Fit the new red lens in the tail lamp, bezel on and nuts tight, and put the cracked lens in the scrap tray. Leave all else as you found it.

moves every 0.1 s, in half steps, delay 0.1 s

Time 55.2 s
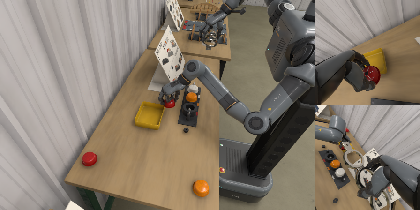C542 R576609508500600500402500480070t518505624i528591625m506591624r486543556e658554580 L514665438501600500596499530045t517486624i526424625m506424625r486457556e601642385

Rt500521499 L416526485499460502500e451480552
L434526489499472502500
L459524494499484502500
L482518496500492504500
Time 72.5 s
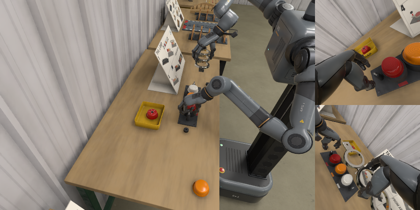C542 R565634486501600500402501480070t517505624i528591625m506591625r486543556e622563569 L544673420500600501600500493041t517482624i526424625m506424624r487460567e635639357

R470574437e422540441 L489540448498486499500i500502500m500501500
R471574440e433542442 L495530473498492499500t500493499i500504499m500503499r500500498
R473576441 L498520490499496502500t500498500i500501500m500501500r500500499
R475576441 Lt500493499i500504500m500504500r500500499
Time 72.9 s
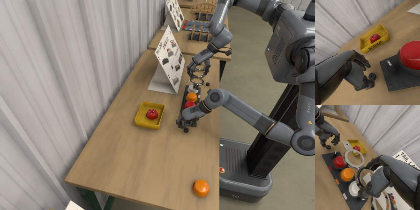C542 R559651473501600500402501480070t517505624i528591625m506591625r486543556e606572556 L542681411500600500600500502035t517479624i526428624m506427624r487460566e639639357

R477570449 Lt500501500i500499500m500499500r500500501
R482562463 Lm500499500
R489548477499502502500
R495532491 Lt500502500
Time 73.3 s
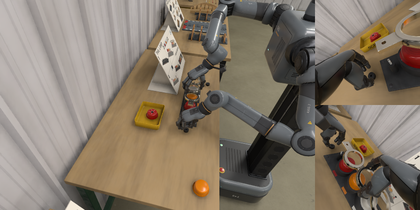C542 R555665463501600500402501480070t517505624i528591625m506591625r486543556e600580548 L542681411500600500600500502033t517478623i526428624m506427624r487460566e639639357

R500516500
hold
hold
R500498500
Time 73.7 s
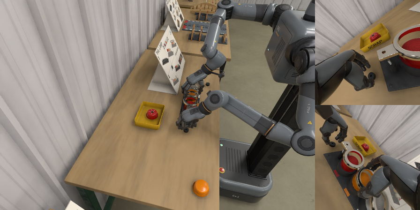C542 R554670462500600500402500481070t517505624i528591625m506591625r486543556e599583546 L542681411500600500600500502036t517480623i526427624m506427624r487460567e639639357

hold
hold
R501506498503498499500
R501516498504496500500t500520499i500488501
R501520498504496500500
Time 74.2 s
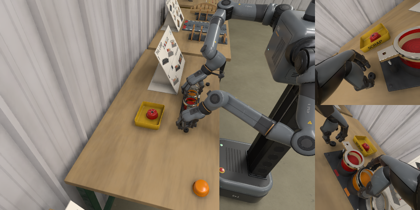C542 R554672462500600502402500479070t517505624i528591625m506591625r486543556e599584545 L542681411500600500600500502036t517480623i526427624m506427624r487460567e639639357

R501520498504498500500
R503518499
R502516501
R502514501
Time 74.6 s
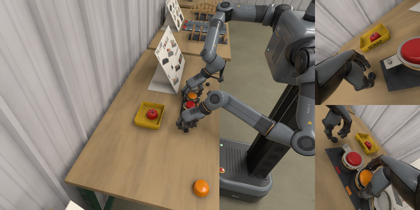C542 R554675462500600504402501479069t516505624i528591625m506590625r486543556e598586543 L542681411500600500600500502036t517480623i526427624m506427624r487460567e639639357

R500516500
R498512499t503521498i499485500m499495499
L498502499
hold
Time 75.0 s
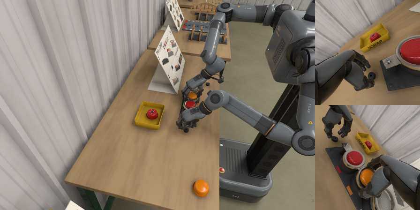C542 R554676461500600503402500479064t515506624i527589625m506584624r486543556e598587543 L542681411499600500600501502036t517480623i526427624m506427624r487460567e639639357

R499510502
R499508502t504523498i500488500m499498500
R499496502
R499482502
R498470499
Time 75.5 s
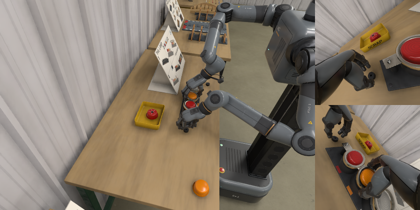C542 R555676462500600504402501478064t516507623i528590625m506584624r486543556e598586543 L542681411500600500600500502036t517480623i526427624m506427624r487460567e639639357

R500468500
R500480500
Rt504521498i499485500m499499500
hold
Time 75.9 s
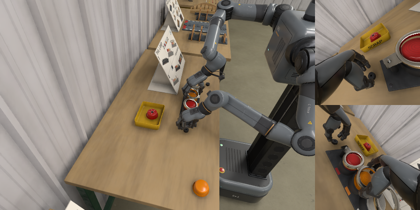C542 R555671461501600504402502478063t516508623i528591625m506583624r486543556e598584544 L542681411500600500600500502036t517480623i526427624m506427624r487460567e639639357

hold
hold
R499498502t504519499i499488501m499499501
R499502502496502503500t504517499i499489500m499500500
R499506502t504515499i499490500m499501500
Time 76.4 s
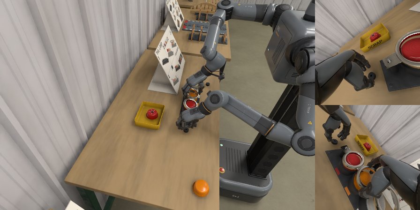C542 R554671461501600504402502478063t516508623i528591625m506583624r486543556e598584544 L542681411500600500600500502036t517480623i526427624m506427624r487460567e639639357

R499510502496502500500t503511500i500492500m499501500
R500512500496504500500t501504500i500498500
R498512499t499500500i500501500
R498510499496502503500t500499500
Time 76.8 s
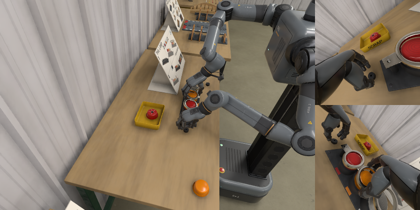C542 R554674462501600502402501479065t516507623i528591624m506585624r486543556e599585544 L542681411500600500600500502036t517480623i526427624m506427624r487460567e639639357

R500508500t500501500
R500508500t501501500i500501500m500501500
R500508500t501499500i500504501m500503500
R500504500t501491500i501510500m500513500r500499504
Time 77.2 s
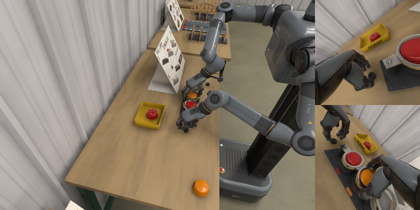C542 R554676462500600500402500480068t515504623i528592624m506585624r486543556e599587544 L542681411500600500600500502036t517480623i526427624m506427624r487460567e639639357

R500502500t501496500i500503500m500508500r500499505
Rt501493500i500505500m500509500r500498506
R502502501t501496500i500504500m500505500r500499505
Ri500503500r500499505
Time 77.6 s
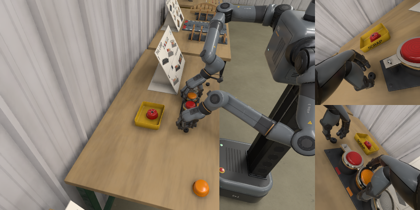C542 R554677462500600500402500480085t517497623i529601625m506596625r487541562e599587544 L542681411500600500600500502036t517480623i526427624m506427624r487460567e639639357

Ri500499500
Ri500497500
Ri500497500r500500501
hold
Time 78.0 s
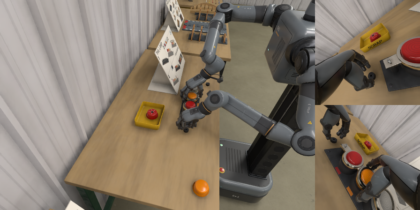C542 R554677462500600500402500480089t517494623i528601625m506599625r487541566e599587544 L542681411500600500600500502036t517480623i526427624m506427624r487460567e639639357

hold
R502496501
R504492502
R504490500
R504490500
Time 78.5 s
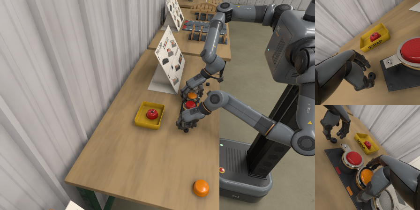C542 R555676462500600500402500480088t517494623i528599625m506599625r487541566e599587545 L542681411500600500600500502036t517480623i526427624m506427624r487460567e639639357

R504492502
R504496502
hold
R503500499
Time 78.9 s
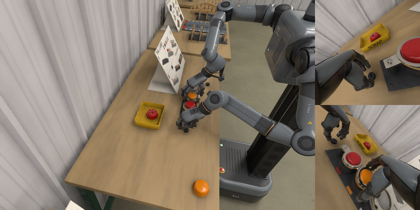C542 R555674462500600500402500480088t517494623i528599625m506599625r487541566e599586545 L542681411500600500600500502036t517480623i526427624m506427624r487460567e639639357

R503500499
R503500499i500499500
R504500500
hold
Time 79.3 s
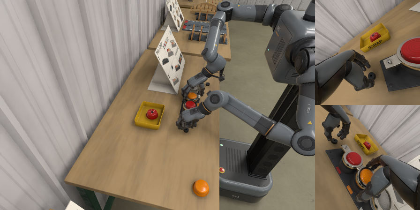C542 R556674462500600500402500480088t517494623i528599625m506599625r487541566e599586545 L542681411500600500600500502036t517480623i526427624m506427624r487460567e639639357

hold
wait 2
R501500503
hold
hold
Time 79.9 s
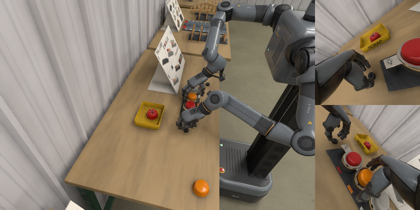C542 R556674462500600500402500480088t517494623i528599625m506599625r487541566e599586546 L542681411500600500600500502036t517480623i526427624m506427624r487460567e639639357

R501500503
hold
hold
R502500501
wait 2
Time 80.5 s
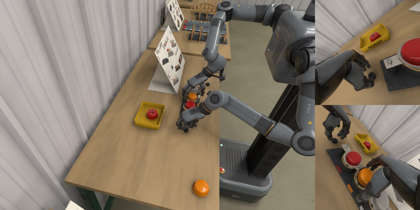C542 R556674463500600500402500480088t517494623i528599625m506599625r487541566e599586546 L542681411500600500600500502036t517480623i526427624m506427624r487460567e639639357

hold
R500486500
R503470504
R513460519500498500500
R528460540501494498500t500504500i500497500m500497500
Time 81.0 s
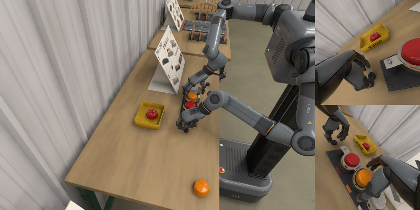C542 R557670463500600500402500480088t517494623i528599625m506599625r487541566e600584547 L542681411500600500600500502036t517480623i526427624m506427624r487460567e639639357

R545468563501490498500t500510500i499491500m500492500
R556480582500488500500t500513500i499488500m500488500
R564488590500486500500t500513500i499488500m500488500
R564496590501484498500t500513500i499488500m500488500
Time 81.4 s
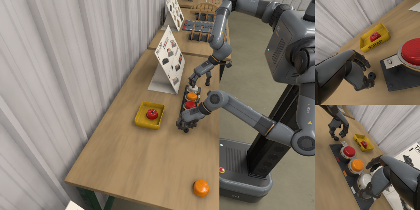C542 R569664481499600500404499471064t517507623i527587625m506588625r487541566e614574565 L542681411500600500600500502036t517480623i526427624m506427624r487460567e639639357

R564504590501484498500t500513500i499488500m500488500
R562514589501484498500t500510500i499490500m500488500
R560532584499484497500t500503500i500499500m500499500
R554546577498486499500t500498500i500498500m500499500
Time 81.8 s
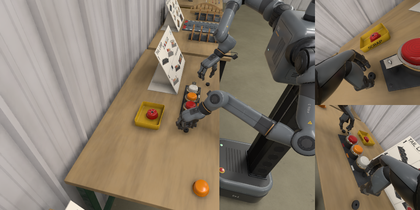C542 R583667500500600500409500459040t517519623i526575625m506575625r487541566e635569579 L542681411500600500600500502036t517480623i526427624m506427624r487460567e639639357

R538558556500490500500t500498500m500499500
R522564533501492498500t500503500i500496500m500495500
R509550513t500502500i500498500m500498500
R503532504t500502500m500499500
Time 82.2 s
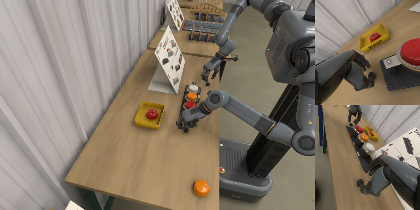C542 R589679509500600500411500454038t517519624i526573625m506574625r487541566e641574581 L542681411500600500600500502036t517480623i526427624m506427624r487460567e639639357

R500514500t500506499i500497499m500497499r500500499
Rt500501500i500499500m500499500r500499500
R500500500i500501500
Rr500500501
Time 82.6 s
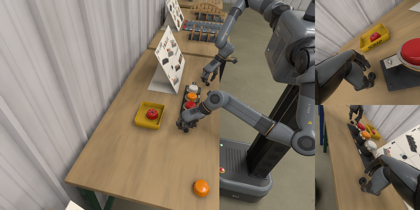C542 R589681509500600500411500454034t517521623i526572625m506572625r487540566e640575581 L542681411500600500600500502036t517480623i526427624m506427624r487460567e639639357

Ri500501500 L500502500
R502506501 L501508498
R504514502t500503500i500497500m500497500 L504514497t500497500i500502500m500502500
R504520502t500508500i499492500m500491500 L503518499t500492500i499507500m500508500
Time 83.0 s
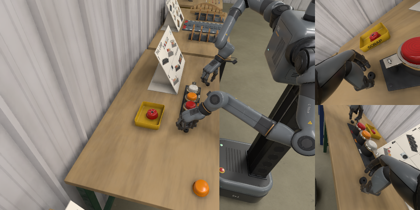C542 R589683509501600500411500454035t517521623i526573625m506572625r487540567e640576581 L542683411500600500600500502035t517479623i526428624m506427624r487460567e639639357

R502522501t500507500i499494500m500494500 L500520500t500488500i499511500m500511500
R497518501t500505499i500498499m500498499r500500499 L500518500t500499500i500499500m500500501
R498512499t499500500i500498500m500498500r500500499 L501514498t501495499i500502500m500501500r500500499
R500506500t500503500i500496500m500495500r500499500 Lt501491497i500503499m500503498r500500497
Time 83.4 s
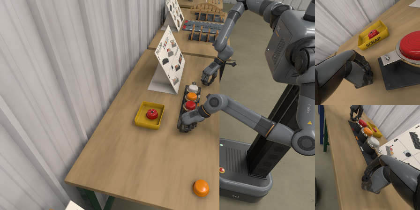C542 R589687509501600500411500454023t517528623i525567624m506566624r487540566e639579581 L542686410500600500600500502024t517473623i525432624m506432625r487460566e640640357

Ri500497500m500496500r500500501 L500502500t501487497i499507499m500507498
Rt500501500i500495500m500499500 Lr500500497
Rt500504499i500499500m500498499r500501500 Lr500500497
Rt501509498i500497499m500496498r500500497 Lt501490497i499507498m500506498
